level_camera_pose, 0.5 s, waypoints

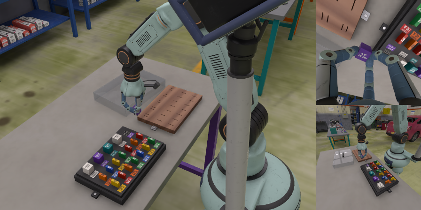R -97 793 985, 1 100 0, -51 0 -86, 13, tips 0 -30 145, 4 5 144, -4 5 143. Base. Camera 904, 0 62 79, 100 0 0
R476698496501600500449500414013t500500500i500500500m500500500 B500500500

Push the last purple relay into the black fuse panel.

R466704478500600499450499414038t500539477i463476454m536476457
